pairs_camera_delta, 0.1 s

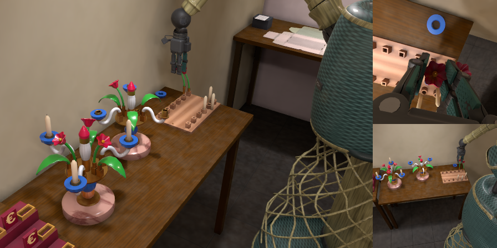R -35 -255 1793, -5 86 50, 48 -42 77, 31. Base. Camera 885, 8 -85 -53

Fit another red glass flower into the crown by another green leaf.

position x=+0 y=-28 z=-25 rotation rx=-0.5 ry=+5.1 rz=+3.2 grip=-30 | base forward=+0 left=+0 turn_left=+0.0
